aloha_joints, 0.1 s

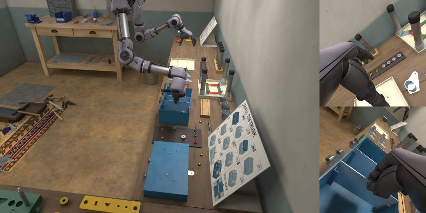R joints 7 35 75 80 -91 -99, 380 -396 908, 0 14 -99, 3 99 14, 0, tips 15 41 123, 21 51 126, 5 51 125, -12 43 56, -28 40 51. L joints -6 7 126 5 -82 4, 423 292 1048, 0 0 -100, -100 0 0, 96, tips 15 12 123, 26 -105 124, 5 -106 125, -16 -106 122, -40 -102 103. Torso joints 636. Base. Camera 427 -1549 1623, -11 83 -55, 99 13 0
[-0.111, 0.117, 2.198, 0.085, -1.438, 0.069, 1.00, 0.015, 0.012, 0.123, 0.026, -0.105, 0.124, 0.005, -0.106, 0.125, -0.016, -0.106, 0.122, -0.040, -0.102, 0.103, 0.119, 0.616, 1.310, 1.397, -1.589, -1.719, 0.00, 0.015, 0.041, 0.123, 0.021, 0.051, 0.126, 0.005, 0.051, 0.125, -0.012, 0.043, 0.056, -0.028, 0.040, 0.051, 0.636, 0.000, 0.000, 0.000]

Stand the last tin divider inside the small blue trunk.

[-0.112, 0.117, 2.198, 0.086, -1.438, 0.069, 1.00, 0.015, 0.012, 0.123, 0.026, -0.105, 0.124, 0.005, -0.106, 0.125, -0.016, -0.106, 0.122, -0.040, -0.102, 0.103, 0.147, 0.585, 1.235, 1.357, -1.589, -1.771, 0.00, 0.019, 0.069, 0.109, 0.019, 0.032, 0.116, 0.005, 0.039, 0.117, -0.012, 0.042, 0.055, -0.028, 0.040, 0.051, 0.636, 0.000, 0.000, 0.000]
